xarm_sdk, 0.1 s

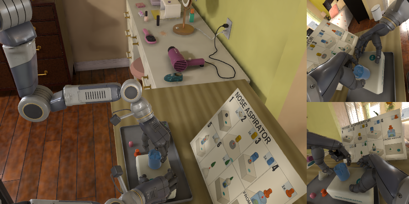R 439 -15 88, 22 79 -56, 97 -14 20, 71, tips 15 4 124, 21 90 125, 4 89 125, -13 90 122, -22 83 110. L 443 47 116, -1 1 -100, -62 78 1, 34, tips 15 -13 124, 15 -80 125, 7 -44 74, -10 -40 66, -21 -39 60. Base. Camera 311 -559 861, 16 75 -64, 98 -19 1
right.set_servo_cartesian([439.1, -15.2, 88.3, 160.9, -53.3, 97.6])
right.set_gripper_position(628)
right.move_thumb(14.7, 3.7, 124.3)
right.move_index(21.0, 89.7, 125.4)
right.move_middle(4.1, 89.5, 125.4)
right.move_ring(-12.8, 90.2, 121.8)
right.move_little(-22.0, 83.4, 109.6)
left.set_servo_cartesian([443.4, 47.4, 115.8, 179.4, 0.0, -141.4])
left.set_gripper_position(298)
left.move_thumb(15.2, -13.4, 123.9)
left.move_index(14.7, -80.3, 124.9)
left.move_middle(6.6, -43.8, 74.0)
left.move_ring(-9.7, -40.2, 66.0)
left.move_little(-21.2, -39.0, 59.5)
base.move(0.0, 0.0, 0.0)

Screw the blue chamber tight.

right.set_servo_cartesian([437.4, -13.8, 83.6, 162.7, -53.9, 96.3])
right.set_gripper_position(630)
right.move_thumb(14.6, 4.2, 124.3)
right.move_index(21.0, 89.7, 125.3)
right.move_middle(4.0, 89.9, 125.4)
right.move_ring(-13.4, 88.9, 121.9)
right.move_little(-27.4, 80.1, 110.6)
left.set_servo_cartesian([443.8, 46.2, 115.4, 180.1, 0.2, -123.3])
left.set_gripper_position(297)
left.move_thumb(15.3, -13.4, 123.9)
left.move_index(14.7, -80.1, 124.9)
left.move_middle(6.6, -43.8, 74.2)
left.move_ring(-9.8, -40.2, 65.7)
left.move_little(-21.0, -38.9, 59.6)
base.move(0.2, 0.1, 0.0)
